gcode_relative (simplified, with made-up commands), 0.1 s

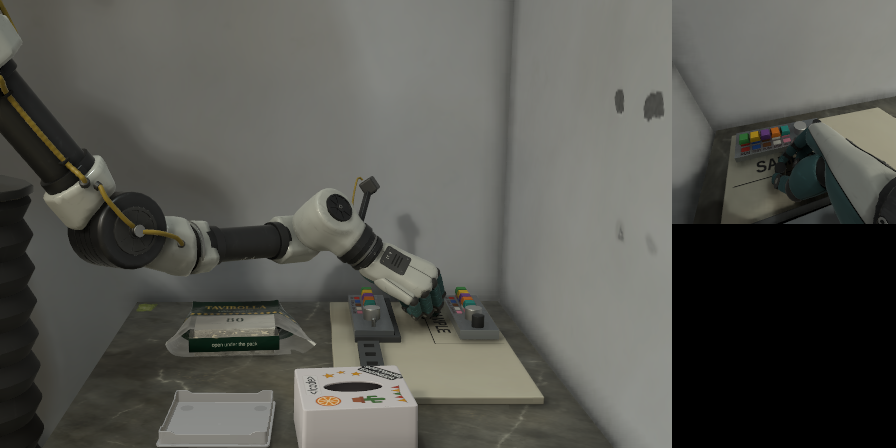R 649 -382 26, 57 12 -81, 21 -98 0, 5, tips 15 32 125, 16 60 126, 7 43 72, -10 40 64, -21 39 58. Camera -384 -1154 411, 72 67 -19, 68 -73 1

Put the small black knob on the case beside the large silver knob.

G91 G1 X0.0 Y0.0 Z0.0 A0.0 B0.0 C0.0 S0.0
M100 (ring) 0.1 0.4 -1.8
M100 (little) -0.4 1.1 -0.8
